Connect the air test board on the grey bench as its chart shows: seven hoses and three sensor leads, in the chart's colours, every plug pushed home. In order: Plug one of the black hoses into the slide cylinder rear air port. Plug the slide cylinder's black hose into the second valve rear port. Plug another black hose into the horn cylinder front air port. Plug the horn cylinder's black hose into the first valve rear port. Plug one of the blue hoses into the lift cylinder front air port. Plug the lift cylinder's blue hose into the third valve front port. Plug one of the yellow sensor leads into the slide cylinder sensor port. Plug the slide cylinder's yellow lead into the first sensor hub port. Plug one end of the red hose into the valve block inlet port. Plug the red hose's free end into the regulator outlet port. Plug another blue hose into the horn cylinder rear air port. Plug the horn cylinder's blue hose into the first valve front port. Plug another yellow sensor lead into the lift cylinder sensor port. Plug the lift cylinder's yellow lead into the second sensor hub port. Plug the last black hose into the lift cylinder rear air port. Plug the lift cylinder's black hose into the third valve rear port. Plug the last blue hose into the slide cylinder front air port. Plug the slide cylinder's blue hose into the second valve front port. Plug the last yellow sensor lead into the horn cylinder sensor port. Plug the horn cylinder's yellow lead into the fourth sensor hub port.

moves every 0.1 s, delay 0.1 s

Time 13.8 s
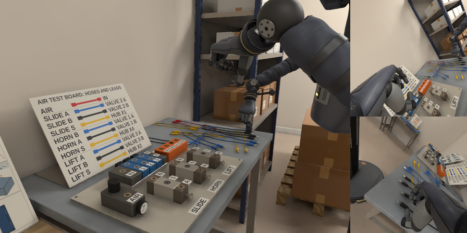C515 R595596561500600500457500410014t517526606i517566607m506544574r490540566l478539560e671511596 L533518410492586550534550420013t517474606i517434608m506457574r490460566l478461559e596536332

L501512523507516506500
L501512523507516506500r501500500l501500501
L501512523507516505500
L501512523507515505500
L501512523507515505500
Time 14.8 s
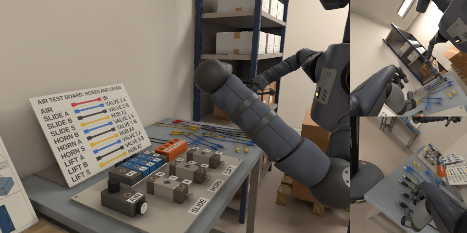C515 R595596562500600500457500410014t518527606i517567607m506544575r490540566l478539560e671511596 L535531437514570571474571435013t518473606i517433607m506457574r491460566l479461560e575561358

L501512524507516506500
L500511524507516505500
L500512524507516505500e485501526
L500512524507515506500e485498524
L501511524507515506500
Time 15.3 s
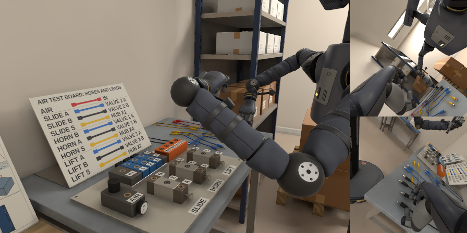C515 R595596562500600500457500410014t518527606i517567607m506544575r490540566l478539560e671511596 L536537450529562573449575458013t518473606i517433607m506457574r491460566l479461560e567565375

L501511524507516506500
L500511524507516506500
L500511525507516505500
L501512525506516505500
L501512524506516506500e487485528
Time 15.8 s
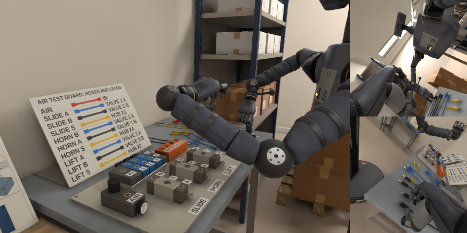C515 R595596562500600500457500410014t518527606i517567607m506544575r490540566l478539560e671511596 L537543464545555570432572487013t518473606i517433607m506457574r491460566l479461560e559564394

L501511524507516506500e485478523
L501510523507515506500e483470516
L501509521505512505500e482463508
L499506514504508504500e486466503
L499503505e492481501
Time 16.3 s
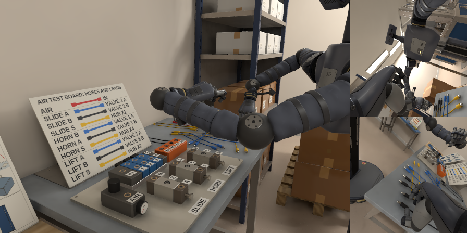C515 R595596562500600500457500410014t518527606i517567607m506544575r490540566l478539560e671511596 L538549476558552562426565515013t518473606i517433607m506457574r491460566l479461560e551551405

hold
hold
hold
R501507500500501500500
R502515501
